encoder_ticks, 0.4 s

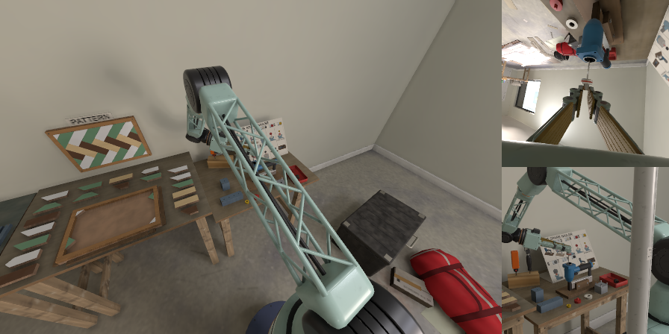R joints -14 64 74 -51 97 -33, 835 -72 277, -35 -88 -32, 93 -37 0, 12. Torso joints 150. Base. Head -18 41. Camera 60 184 867, 72 -23 -66, -30 -95 0
1891,2773,2893,1466,3156,1671,12,150,0,0,2048,1846,2517

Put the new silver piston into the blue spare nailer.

1892,2802,2888,1471,3135,1689,7,150,0,0,2048,1845,2516
